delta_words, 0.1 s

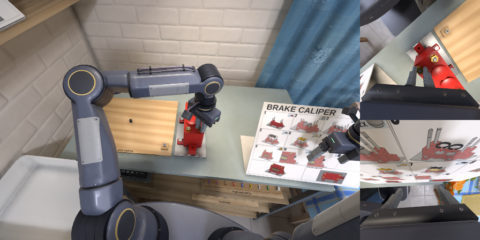R 493 495 240, -1 100 0, 100 1 -8, 92. L 80 494 371, 0 100 0, -66 0 75, 16. Base. Head 12 50. Camera 1462, 0 77 64, 100 0 0

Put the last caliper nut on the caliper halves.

R right 0 tipaway 0 L down 1 away 1 cw 13 open 15
